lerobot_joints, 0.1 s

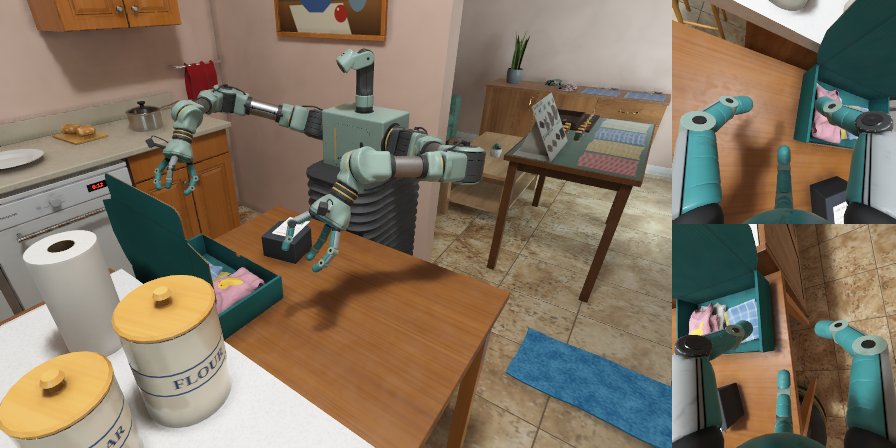R joints 117 50 -112 89 -99 62 -27, 654 -280 207, 56 24 -79, -48 -68 -55, 79, tips 0 -48 147, 41 24 147, -41 24 146. L joints 108 53 -98 90 -114 68 -20, 665 307 207, 63 -18 -75, 53 -60 59, 79, tips 0 48 147, 42 -24 147, -41 -24 146. Torso joints 255. Base. Camera 1183 840 710, -66 -56 -50, -64 77 -1
{"right_j1.pos": 117.3, "right_j2.pos": 49.6, "right_j3.pos": -111.8, "right_j4.pos": 88.9, "right_j5.pos": -99.3, "right_j6.pos": 62.2, "right_j7.pos": -27.0, "right_grip.pos": 56, "right_thumb_x.pos": 0.0, "right_thumb_y.pos": -47.8, "right_thumb_z.pos": 146.5, "right_index_x.pos": 41.1, "right_index_y.pos": 23.8, "right_index_z.pos": 146.6, "right_middle_x.pos": -41.3, "right_middle_y.pos": 23.8, "right_middle_z.pos": 146.3, "left_j1.pos": 108.2, "left_j2.pos": 53.1, "left_j3.pos": -98.3, "left_j4.pos": 89.9, "left_j5.pos": -113.5, "left_j6.pos": 67.8, "left_j7.pos": -20.0, "left_grip.pos": 56, "left_thumb_x.pos": 0.0, "left_thumb_y.pos": 47.6, "left_thumb_z.pos": 146.6, "left_index_x.pos": 41.6, "left_index_y.pos": -23.7, "left_index_z.pos": 146.7, "left_middle_x.pos": -41.3, "left_middle_y.pos": -23.7, "left_middle_z.pos": 146.4, "t1.pos": 254.7, "forward.pos": 0.0, "left.pos": 0.0, "turn_left.pos": 0.0}

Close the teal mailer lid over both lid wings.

{"right_j1.pos": 112.6, "right_j2.pos": 47.3, "right_j3.pos": -108.8, "right_j4.pos": 84.3, "right_j5.pos": -100.8, "right_j6.pos": 53.2, "right_j7.pos": -28.3, "right_grip.pos": 56, "right_thumb_x.pos": 0.0, "right_thumb_y.pos": -48.5, "right_thumb_z.pos": 146.4, "right_index_x.pos": 41.8, "right_index_y.pos": 24.4, "right_index_z.pos": 146.6, "right_middle_x.pos": -41.7, "right_middle_y.pos": 23.9, "right_middle_z.pos": 146.3, "left_j1.pos": 104.9, "left_j2.pos": 50.4, "left_j3.pos": -96.0, "left_j4.pos": 85.9, "left_j5.pos": -111.7, "left_j6.pos": 60.3, "left_j7.pos": -27.2, "left_grip.pos": 56, "left_thumb_x.pos": 0.0, "left_thumb_y.pos": 47.5, "left_thumb_z.pos": 146.5, "left_index_x.pos": 42.0, "left_index_y.pos": -23.8, "left_index_z.pos": 146.8, "left_middle_x.pos": -41.8, "left_middle_y.pos": -24.2, "left_middle_z.pos": 146.2, "t1.pos": 254.7, "forward.pos": 0.0, "left.pos": 0.0, "turn_left.pos": 0.0}
